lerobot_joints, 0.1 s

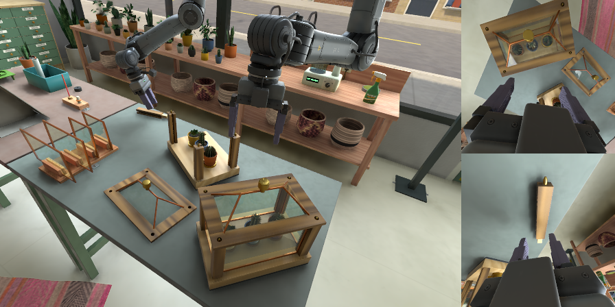R joints -6 9 59 58 -66 -78 66, 154 -464 69, -17 34 -93, -90 -45 0, 44. L joints -2 8 -22 110 3 -98 40, 421 159 297, 16 6 -99, 35 -94 0, 94. Torso joints 772. Base. Camera 874 334 607, -70 -36 -61, -51 86 8
{"right_j1.pos": -6.4, "right_j2.pos": 9.1, "right_j3.pos": 59.4, "right_j4.pos": 58.1, "right_j5.pos": -66.1, "right_j6.pos": -78.0, "right_j7.pos": 65.7, "right_grip.pos": 47, "left_j1.pos": -1.6, "left_j2.pos": 8.1, "left_j3.pos": -21.5, "left_j4.pos": 109.9, "left_j5.pos": 3.4, "left_j6.pos": -98.3, "left_j7.pos": 39.7, "left_grip.pos": 100, "t1.pos": 772.1, "forward.pos": 0.0, "left.pos": 0.0, "turn_left.pos": 0.0}

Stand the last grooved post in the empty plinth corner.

{"right_j1.pos": -2.6, "right_j2.pos": 13.5, "right_j3.pos": 64.8, "right_j4.pos": 46.7, "right_j5.pos": -64.9, "right_j6.pos": -79.8, "right_j7.pos": 65.6, "right_grip.pos": 47, "left_j1.pos": -1.7, "left_j2.pos": 8.2, "left_j3.pos": -21.6, "left_j4.pos": 109.9, "left_j5.pos": 3.4, "left_j6.pos": -98.4, "left_j7.pos": 39.7, "left_grip.pos": 100, "t1.pos": 772.1, "forward.pos": 0.0, "left.pos": 0.0, "turn_left.pos": 0.0}
